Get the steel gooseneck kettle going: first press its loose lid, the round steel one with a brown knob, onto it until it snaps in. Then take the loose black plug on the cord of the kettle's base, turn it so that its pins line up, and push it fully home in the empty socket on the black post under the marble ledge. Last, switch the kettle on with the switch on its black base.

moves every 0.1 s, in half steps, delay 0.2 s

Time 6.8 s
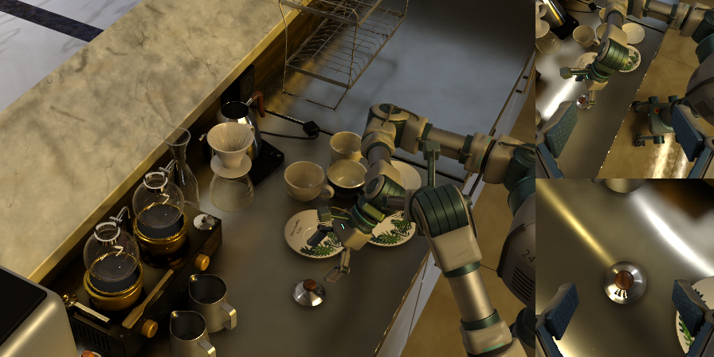C544 R532826522441579481469500595096e576800610 L568741487505568573600501492096e599762404

R497522497500500500478
R492544494500500500466
R491552492
R492548494
R493542498
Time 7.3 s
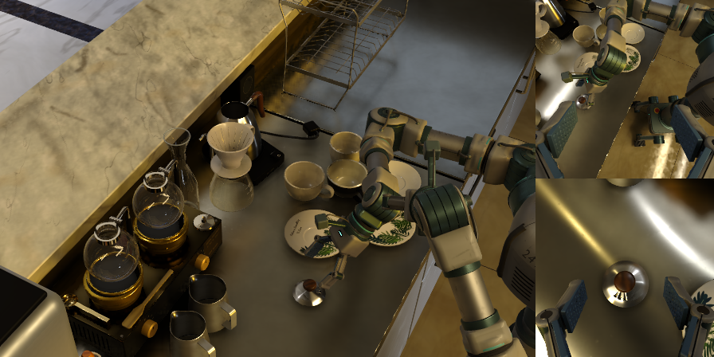C544 R530834521441579481469500595063e575805609 L568741487505568573600501492096e599762404

R496534499
R500518500
R503504501
hold
R503496501500500500460
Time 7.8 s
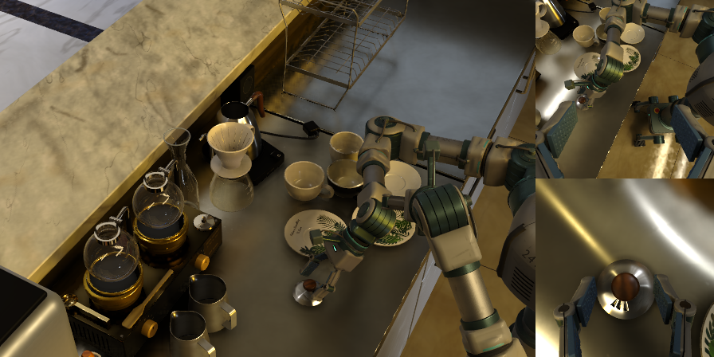C544 R529842520441579481469500595062e575809609 L569741487505568573600501492096e599762404

R501496502500500500460
R501496502500500500460
R503496501500500500460
R503496501500500500463
hold
hold
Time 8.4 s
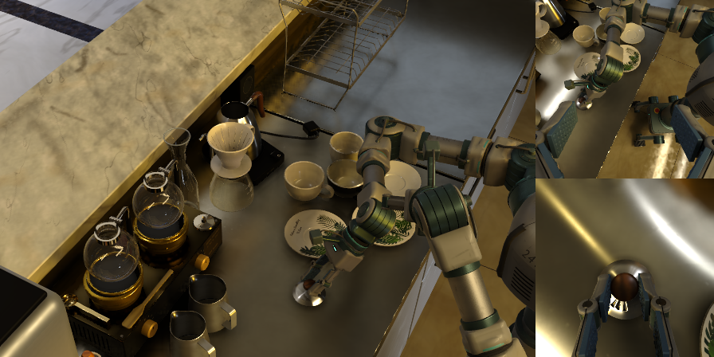C544 R529842520442579481469500595029e575809609 L568741487505568573600501492096e599762404

hold
R502474508500502500500
R502450514500504500500
R502430525500508500500e503460510
R499418538500512500500e505456517
R498424561500514500500e514462531
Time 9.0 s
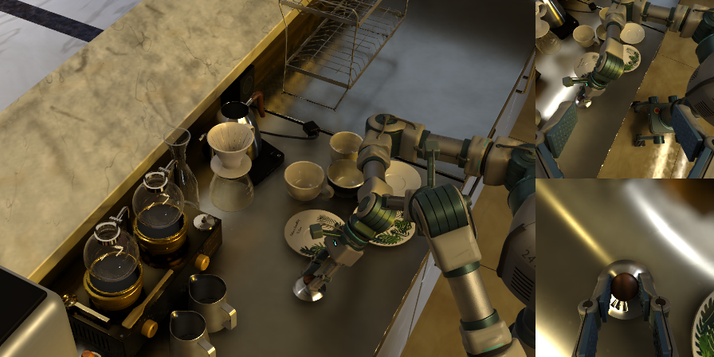C544 R529835522441579483471500596028e576804610 L568741487505568573600501492096e599762404

R496440581500516500500e525474547
R494450594500516500500e535478556
R496458600500516500500
R497462602500518500500
R494462600500518500500
